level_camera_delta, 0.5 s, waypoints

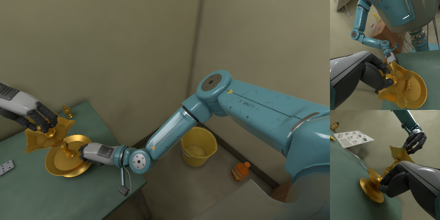R -266 511 228, -65 74 17, -72 -67 19, 0, tips 15 38 123, 20 51 124, 5 51 124. L -334 348 244, 1 100 0, -100 1 5, 18, tips 16 -26 124, 21 -57 125, 4 -62 125. Base. Head -28 49. Camera 573, 0 75 66, 100 0 0

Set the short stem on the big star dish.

R500501501500500500500t503524489i500483492m500491495 L497503502500617500485t497478493i499512495m500511495 B500501500
